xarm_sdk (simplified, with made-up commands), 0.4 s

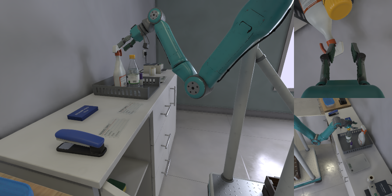R 935 -219 629, 83 5 -56, 18 91 36, 42. Camera 529 603 651, 30 -89 -35, -95 -31 -4
arm.set_servo_cartesian([935.3, -218.7, 629.1, 146.8, 48.4, 142.6])
arm.set_gripper_position(371)

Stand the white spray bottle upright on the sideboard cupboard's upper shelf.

arm.set_servo_cartesian([930.7, -251.3, 610.6, 162.2, 61.0, 164.0])
